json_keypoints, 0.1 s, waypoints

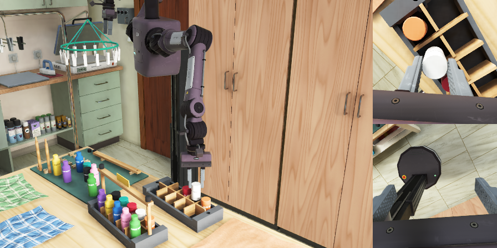R 222 -283 566, 12 6 -99, 2 -100 -6, 110. L 124 732 114, 6 16 -99, 94 -34 0, 34. Base. Camera 637 1920 827, -35 -87 -34, -93 37 0
{"right": {"points": [207.5, -289.7, 684.6, 220.8, -217.7, 569.5, 223.0, -347.4, 561.9]}, "left": {"points": [117.1, 712.7, 232.6, 149.3, 722.8, 114.4, 98.8, 741.3, 114.4]}, "base": [0.0, 0.0, 0.000]}

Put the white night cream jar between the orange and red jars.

{"right": {"points": [208.1, -290.0, 684.5, 221.4, -217.7, 569.5, 223.5, -347.4, 561.7]}, "left": {"points": [117.1, 713.4, 198.8, 148.5, 723.1, 80.5, 100.0, 741.5, 80.5]}, "base": [-0.1, 0.0, 0.000]}
